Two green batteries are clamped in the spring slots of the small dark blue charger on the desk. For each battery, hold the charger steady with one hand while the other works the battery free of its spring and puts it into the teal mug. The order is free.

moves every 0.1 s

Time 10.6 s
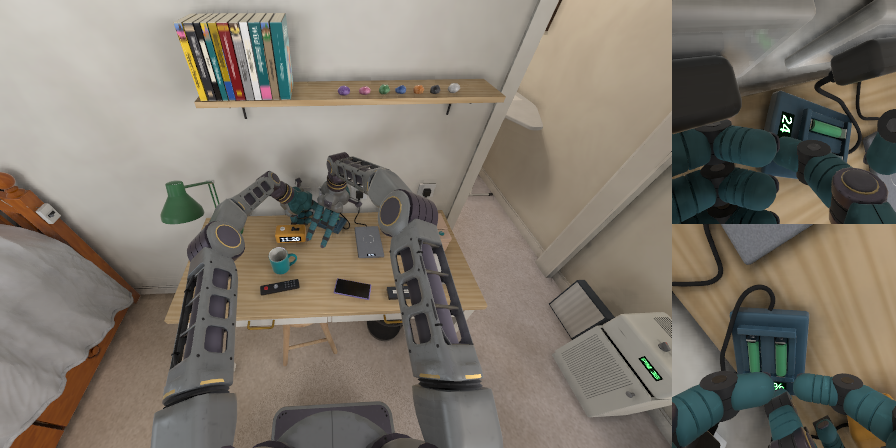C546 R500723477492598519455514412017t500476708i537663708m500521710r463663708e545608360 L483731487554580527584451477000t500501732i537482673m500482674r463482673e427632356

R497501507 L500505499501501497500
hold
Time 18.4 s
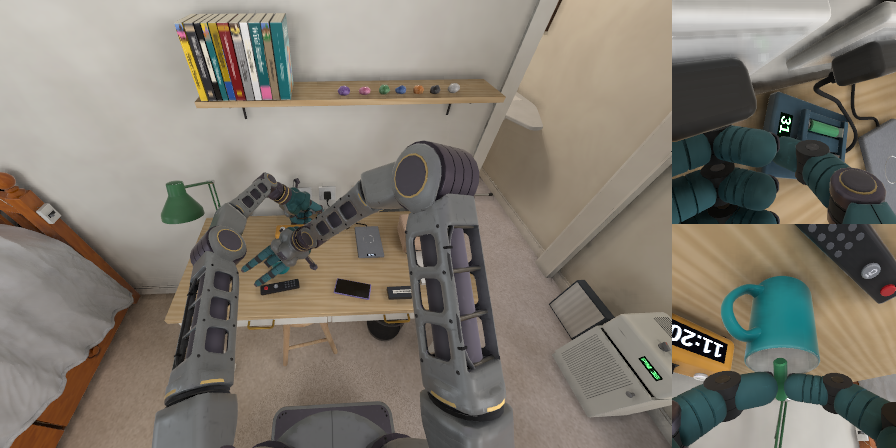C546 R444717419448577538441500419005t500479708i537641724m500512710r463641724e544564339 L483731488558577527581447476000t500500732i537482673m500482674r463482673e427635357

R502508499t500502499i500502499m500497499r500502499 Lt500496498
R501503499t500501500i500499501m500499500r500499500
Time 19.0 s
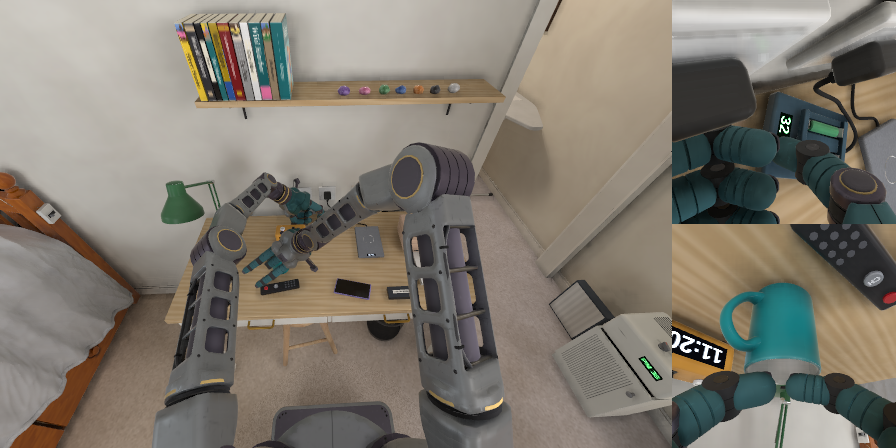C546 R445719419448577538441500419009t500477709i537640724m500515711r463640725e543565339 L483731488558577526581447476000t500500732i537482673m500482674r463482673e427635357

Rt500497500i500516489r500516489
Rt500499499i500518487r500519486
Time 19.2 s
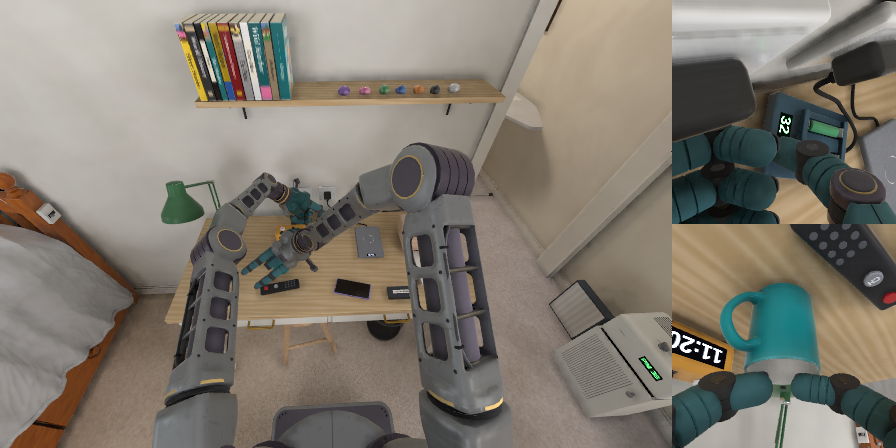C546 R445719419448577538441500419016t500474709i537646720m500519711r463647720e543565339 L483731488558577526581447476000t500500732i537482673m500482674r463482673e427635357

Rt500501499i500514490r500515489
Ri500510492r500510492
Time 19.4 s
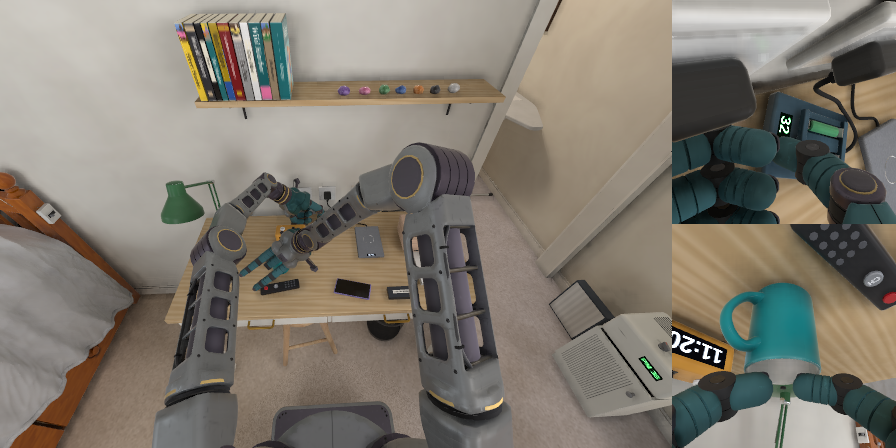C546 R445719419448577538441500419018t500475708i537659711m500521711r463661710e543565339 L483731488558577526581447476000t500500732i537482673m500482674r463482673e427635357

Rt500501500
Ri500504497r500502498
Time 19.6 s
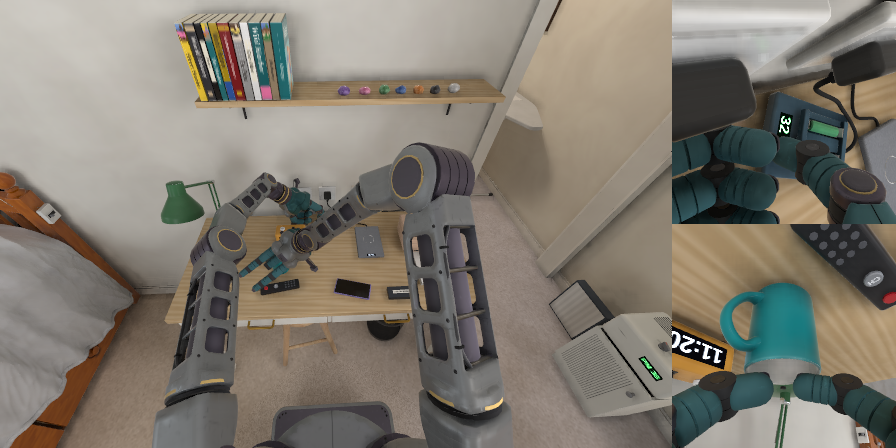C546 R445719419448577538441500419017t500475708i537662708m500521711r463662709e543565339 L483731488558577526581447476000t500500732i537482673m500482674r463482673e427635357

hold
Ri500501499r500503497
hold
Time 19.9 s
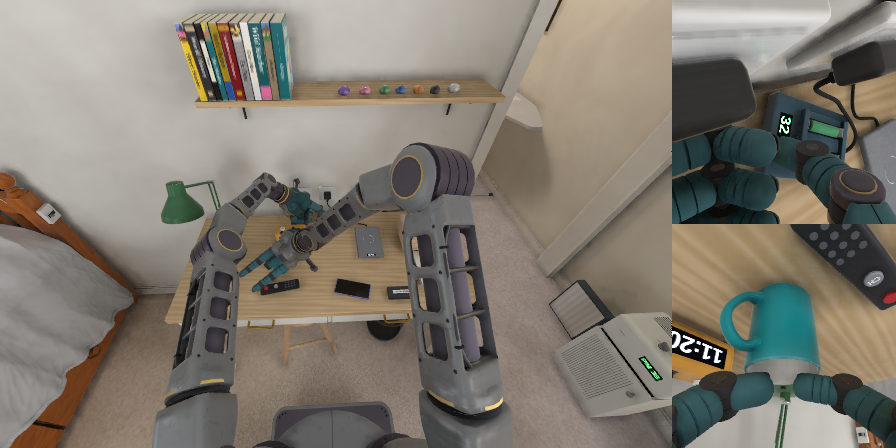C546 R445719419448577538441500419017t500476708i537664707m500521711r463661709e543565339 L483731488558577526581447476000t500500732i537482673m500482674r463482673e427635357

R501496499r500504496
R501484499
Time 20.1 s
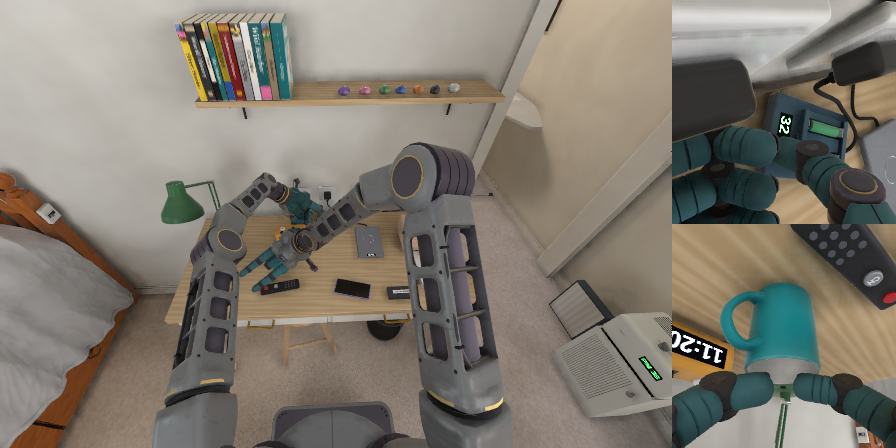C546 R445718419448577538441500419017t500476708i537664707m500521711r463661710e543565339 L483731488558577526581447476000t500500732i537482673m500482674r463482673e427635357

R503470502
R512465514499499498500
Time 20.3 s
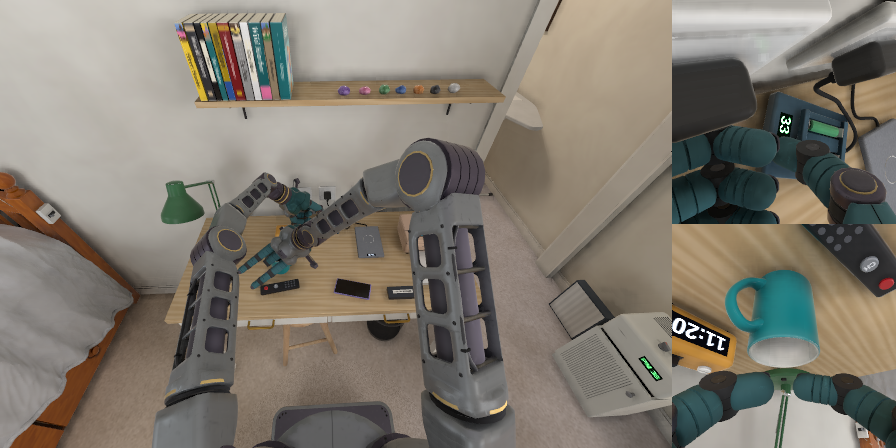C546 R445711420448577538441501419017t500476708i537664706m500521711r463661710e545562337 L483731488558577526581447476000t500500732i537482673m500482674r463482673e427635357

R523470526498499495500
R532482536497499494500
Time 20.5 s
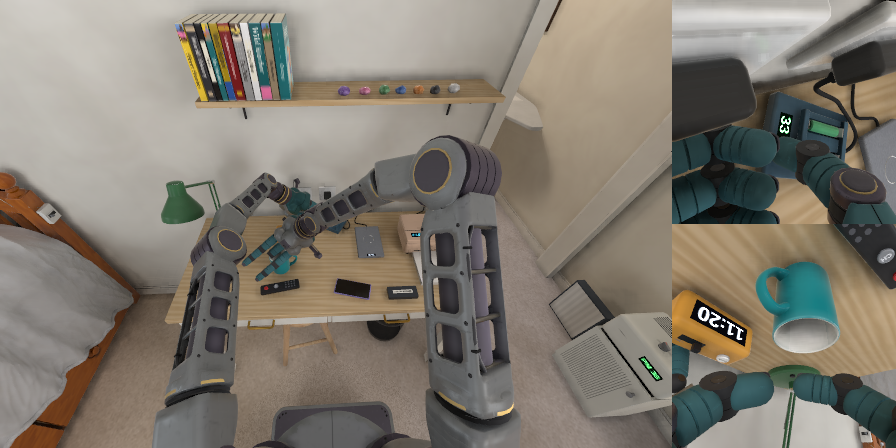C546 R450706426452580537442502418017t500476708i537664706m500521711r463661710e551561336 L483731488558577527581447476000t500500732i537482673m500482674r463482673e427635357

R535492539496499493500e530523517
R537498542497499493500e523526518
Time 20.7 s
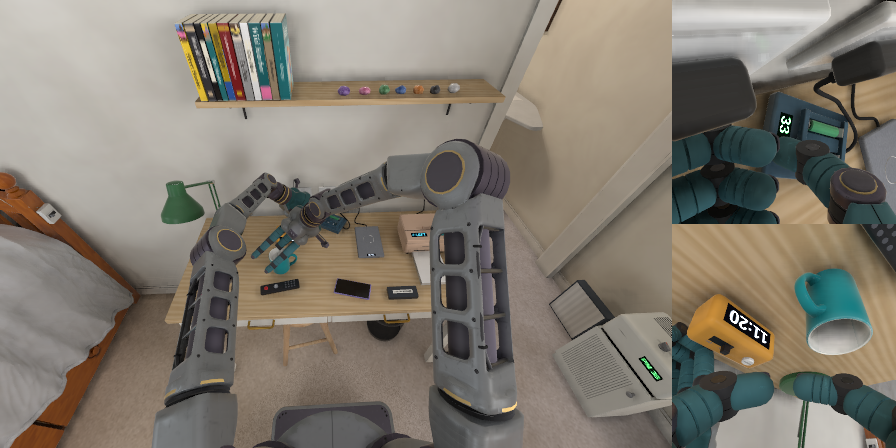C546 R458705434456583533443503418017t500476708i537664706m500521711r463661710e557564339 L483731488558577527581447476000t500500732i537482673m500482674r463482673e426635357

R536498542498499494500e516526517
R536498542498499494500
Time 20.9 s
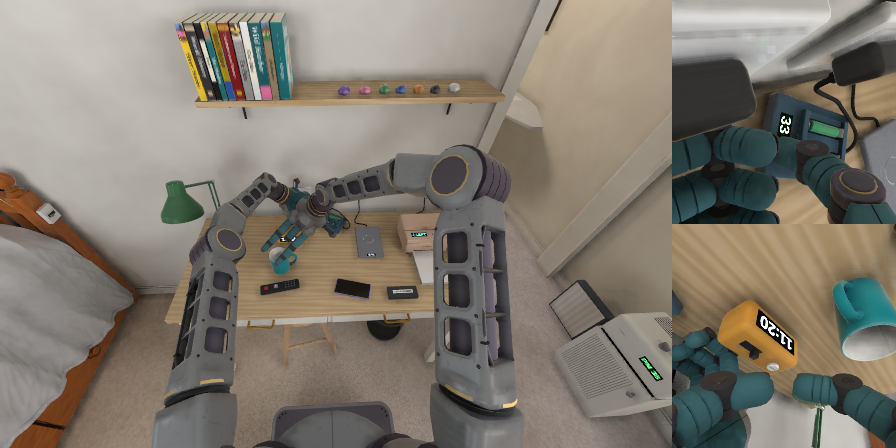C546 R465705442460586531444504417017t500476708i537664706m500521711r463661710e561568342 L483731488558577527581447476000t500500732i537482673m500482674r463482673e426635356

R536498541498500493500
R536498541499500492500
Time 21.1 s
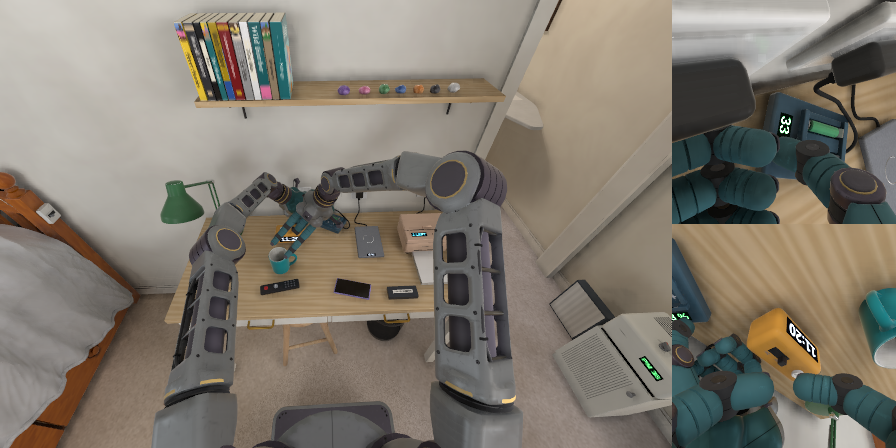C546 R473705450464589529445505416017t500476708i537664706m500521711r463661710e562573345 L483731488558577527581447476000t500500732i537482673m500482674r463482673e426635356

R535499540500500492500 Lt500496499
R535499541500500492500
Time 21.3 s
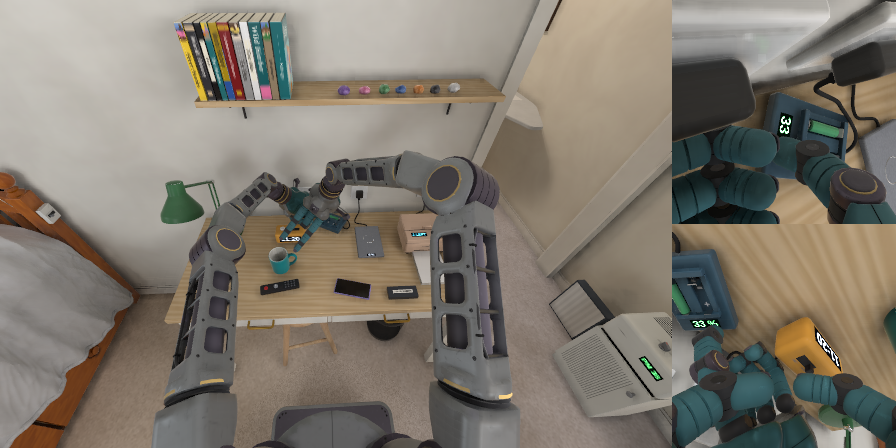C546 R480705459468591527447507416017t500476708i537664706m500521711r463661710e563578348 L483731488558577527581447476000t500500732i537482673m500482674r463482673e426634356

R535501541500500492500
R534506541500500492500
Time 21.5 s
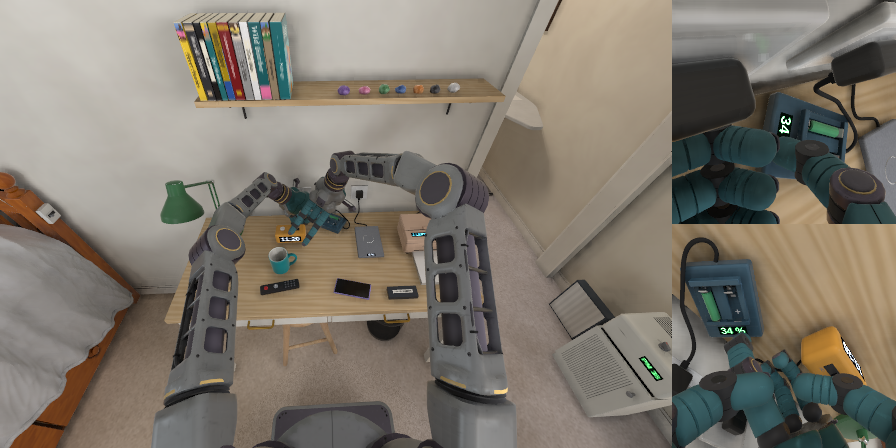C546 R488706467473593525448508415017t500476708i537664706m500521711r463661710e561584351 L483731488558577527582447476000t500500732i537482673m500482674r463482673e426634356

R533514539500500492500 L501503497
R530521536501500493500
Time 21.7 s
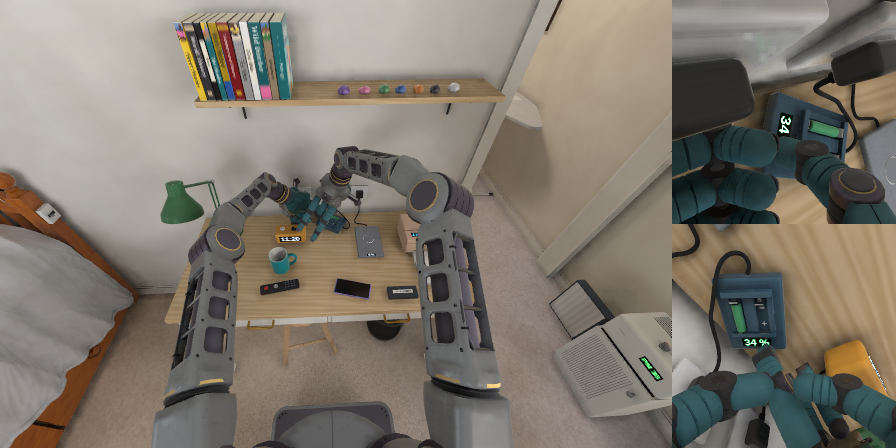C546 R495709475477595523449509414017t500476708i537664706m500521711r463661710e559592355 L483731488558577527582447476000t500499732i537482673m500482674r463482673e426634356

R526525532501500493500
R521527525502500494500
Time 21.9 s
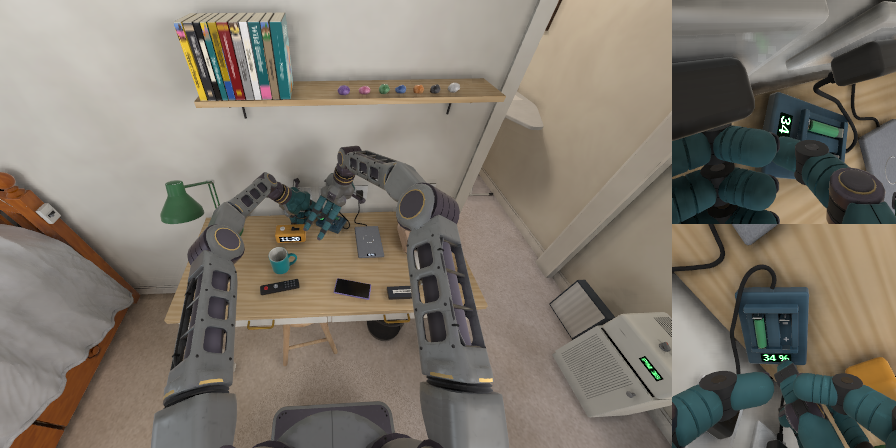C546 R500714481481596522451510414017t500476708i537664706m500521711r463661710e555601358 L483731488558577527582447476000t500499732i537482673m500482674r463482673e425634356

R515525519502500495500 Lt500497499
R511522514503501496500r500505495
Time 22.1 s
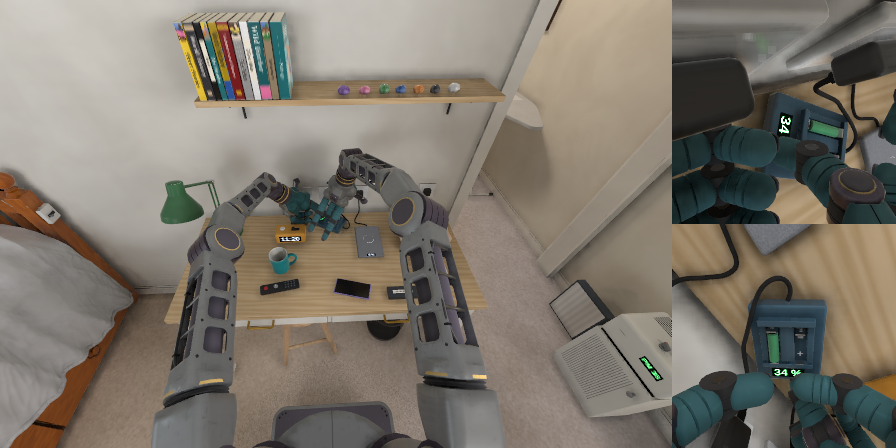C546 R504720484483596522451511413017t500476708i537664706m500521711r463661710e552609360 L483731488558577527581447476000t500499732i537482673m500482674r463482673e426634356

R508516511502501497500
R504509506
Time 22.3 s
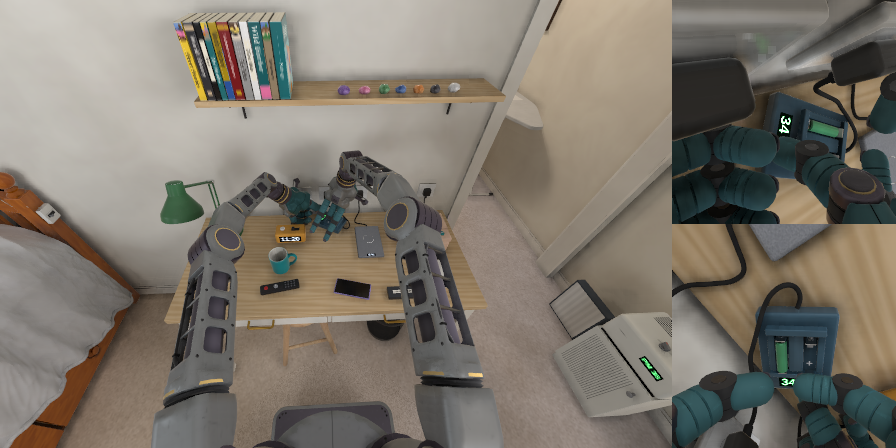C546 R505723486484596522451511414017t500476708i537664706m500521711r463661710e550614361 L483731488558577527581447476000t500499732i537482673m500482674r463482673e426634356

hold
Lt500498498
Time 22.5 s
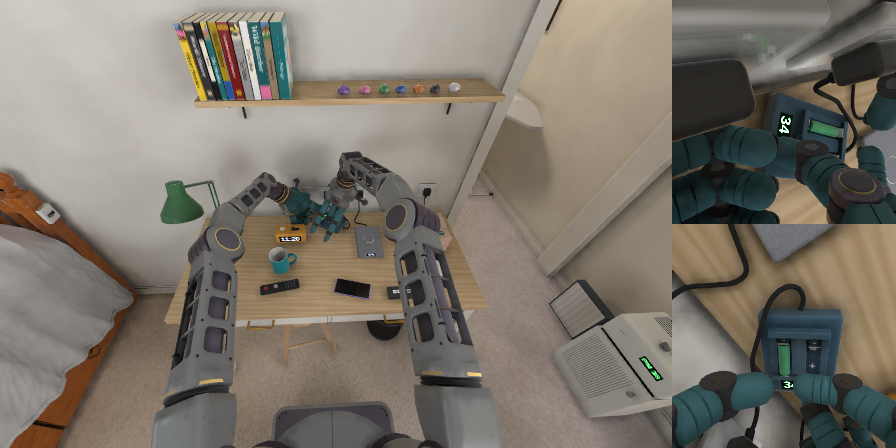C546 R505724486485596523451512414017t500476708i537664706m500521711r463661710e550615361 L483731488558577527581447476000t500500732i537482673m500482674r463482673e426634356

hold
hold
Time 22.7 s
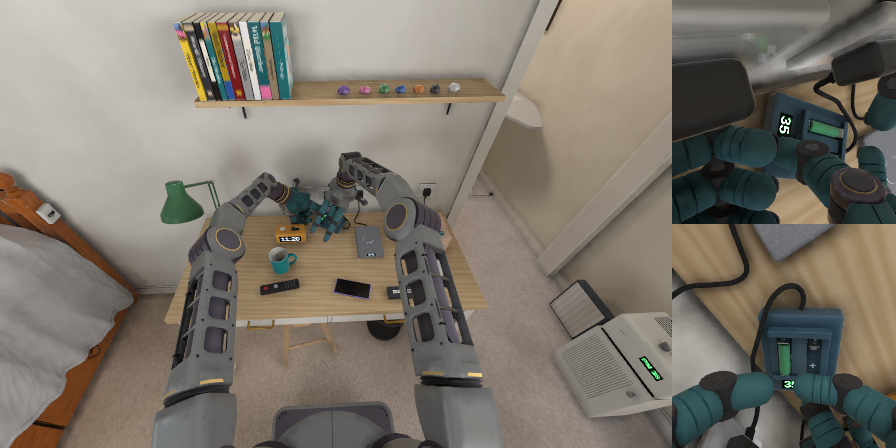C546 R505724487485596523451513414017t500476708i537664706m500521711r463661710e550615361 L483731488558577527581447476000t500500732i537482673m500482674r463482673e426634356

hold
Lt500497499
R499498499
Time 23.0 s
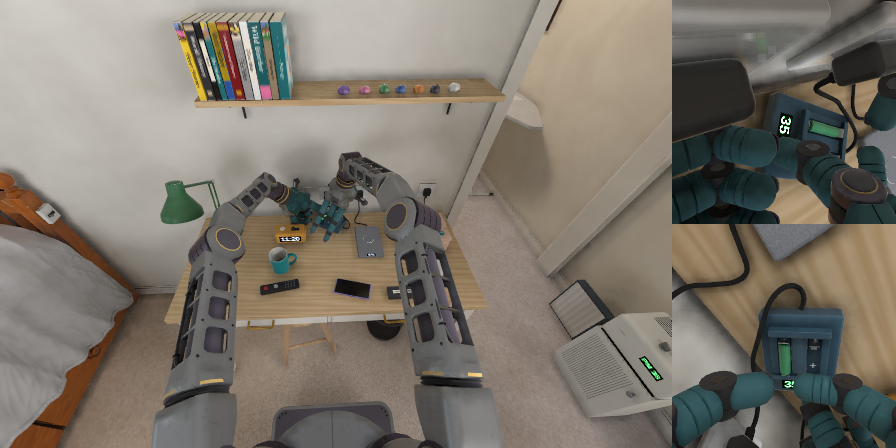C546 R505724487485596523451513414017t500476708i537664706m500521711r463661710e550614361 L483731488558577527581447476000t500500731i537482673m500482674r463482673e426634356

hold
hold
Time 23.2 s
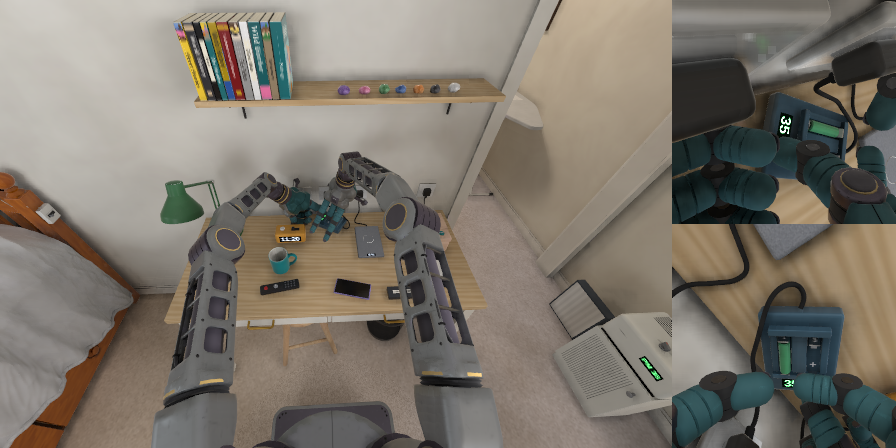C546 R505723487485596523451513414017t500476708i537664706m500521711r463661710e549615361 L483731488558577527581447476000t500500731i537482673m500482674r463482673e426634356

Lt500497500
R501498498
R499503499
R497511502500500499500
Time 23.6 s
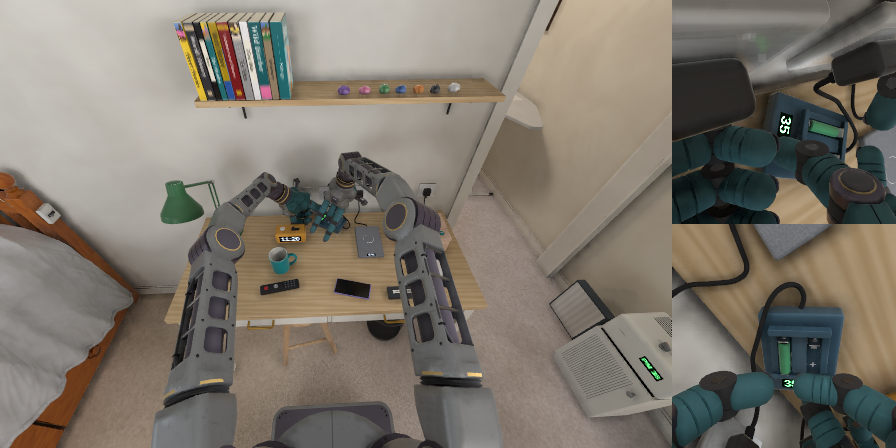C546 R505724487485596523451513414017t500476708i537664706m500521711r463661710e549615362 L483731488558577527581447476000t500500732i537482673m500482674r463482673e426634356

R495518503
R495519503500500499500
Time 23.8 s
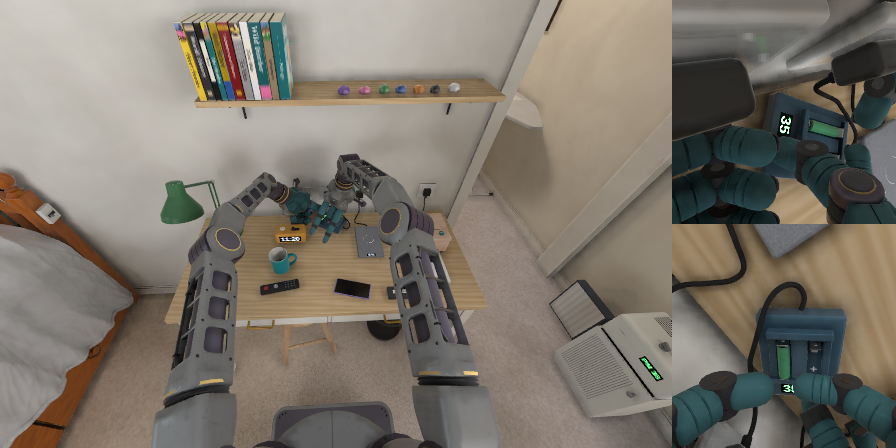C546 R504728488486596522451513414017t500476708i537664706m500521711r463661710e546620362 L483731488558577527581447476000t500500732i537482673m500482674r463482673e426634356

R497516502 L501503497
R498514500501501499500 Lt500498499
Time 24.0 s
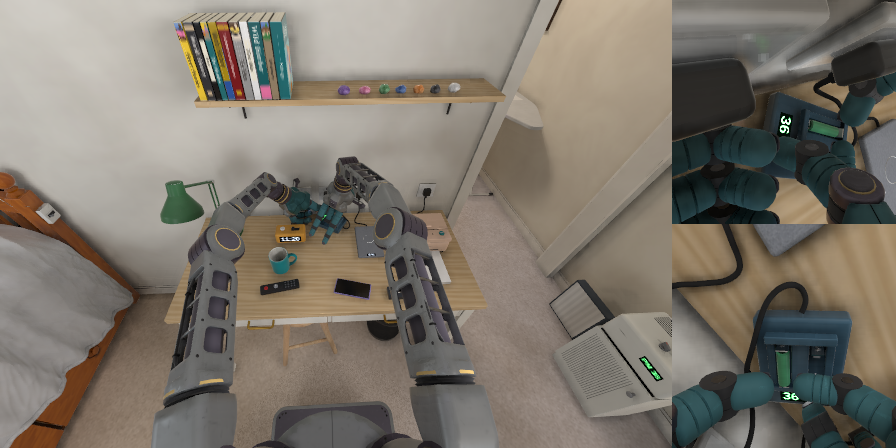C546 R503731488486597522451512414017t500476708i537664706m500521711r463661710e544625363 L483731488558577527581447476000t500500732i537482673m500482674r463482673e426634356

R500511500
R500509499
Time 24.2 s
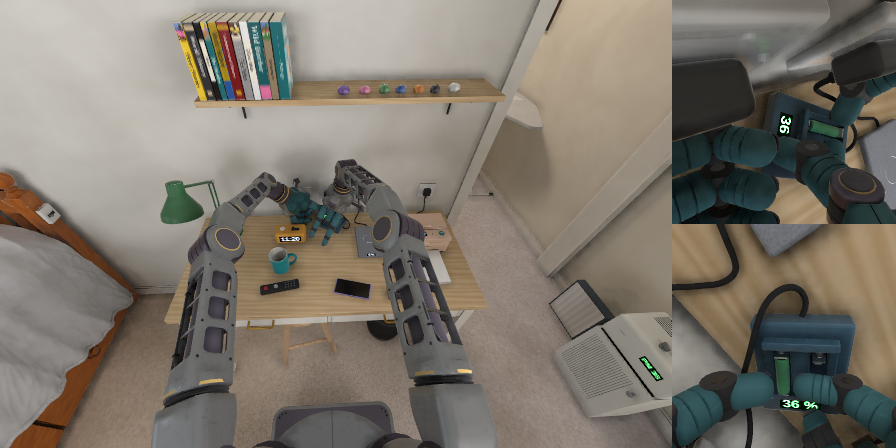C546 R503734489487597523451513414017t500476708i537664706m500521711r463661710e543627363 L483731488558577527581447476000t500500732i537482673m500482674r463482673e426634356

R501505498
hold
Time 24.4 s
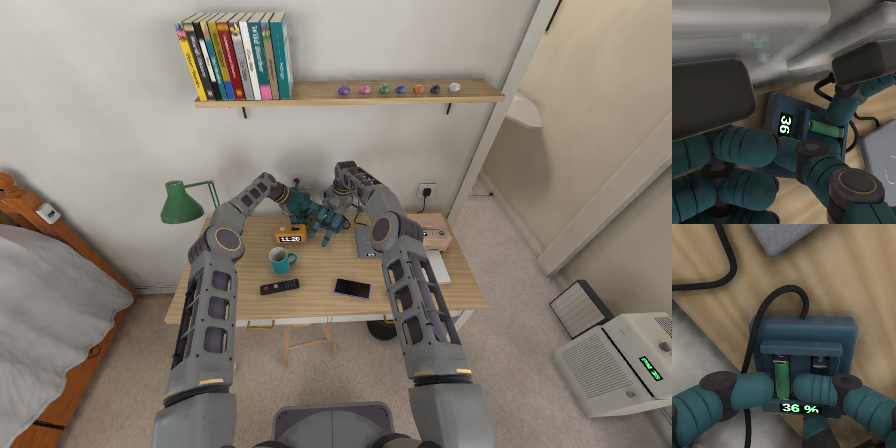C546 R503735489487596523451514414017t500476708i537664706m500520710r463661710e543627363 L483731488558577527581447476000t500500732i537482673m500482674r463482673e426634356

Rm500501501
R501501498
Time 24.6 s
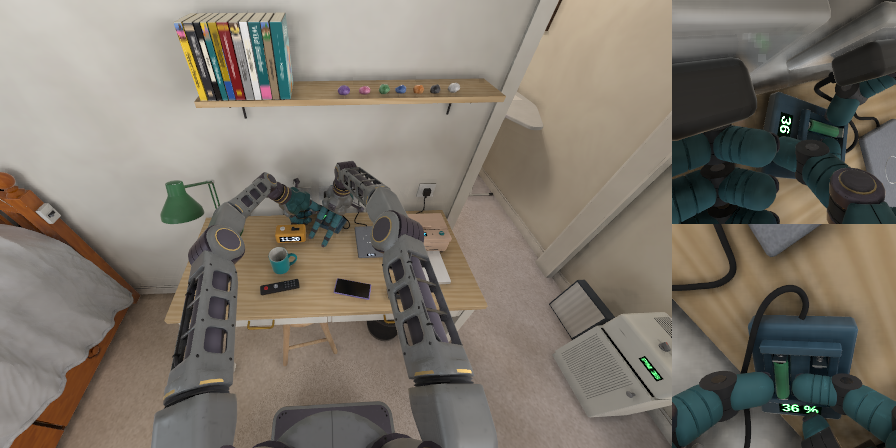C546 R503735489487596523451514414016t500476708i537664706m500520710r463661710e543627363 L483731488558577527581447476000t500500732i537482673m500482674r463482673e426634356

Rt500501500m500502501 Lt500498498
hold
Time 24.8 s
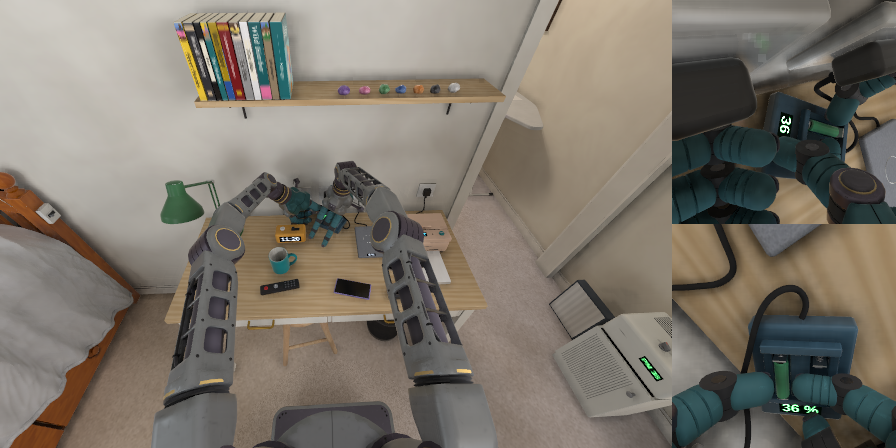C546 R503735489487596523451514414016t500476708i537664706m500520710r463661710e543627363 L483731488558577527581447476000t500500732i537482673m500482674r463482673e426634356

Rt500505500m500496501r500503497
Rt500505500m500496501
